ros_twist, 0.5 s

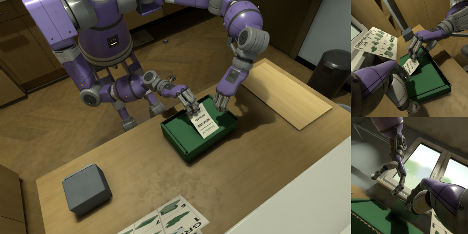R 539 83 128, 84 14 -52, 52 9 85, 0, tips 15 43 124, 21 53 125, 4 54 125, -12 47 121. L 583 192 141, -2 13 -99, -17 98 13, 67, tips 15 -6 124, 21 -88 125, 4 -88 126, -12 -88 122. Base. Camera 927 -207 722, -54 28 -79, 57 82 -9

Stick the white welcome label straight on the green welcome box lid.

right_twist: {linear: {x: -0.027, y: 0.000, z: -0.041}, angular: {x: -0.01, y: 0.07, z: 0.00}}
right_gripper: {position: 0.000}
right_thumb: {thumb_x: 0.000, thumb_y: 0.000, thumb_z: 0.000}
right_index: {index_x: 0.000, index_y: 0.000, index_z: 0.000}
right_middle: {middle_x: 0.000, middle_y: 0.000, middle_z: 0.000}
right_ring: {ring_x: 0.000, ring_y: 0.000, ring_z: 0.000}
left_twist: {linear: {x: 0.000, y: 0.000, z: 0.000}, angular: {x: 0.00, y: 0.00, z: 0.00}}
left_gripper: {position: 0.067}
left_thumb: {thumb_x: 0.000, thumb_y: 0.000, thumb_z: 0.000}
left_index: {index_x: 0.000, index_y: 0.000, index_z: 0.000}
left_middle: {middle_x: 0.000, middle_y: 0.000, middle_z: 0.000}
left_ring: {ring_x: 0.000, ring_y: 0.000, ring_z: 0.000}
cmd_vel: {linear: {x: 0.000, y: 0.000}, angular: {z: 0.000}}
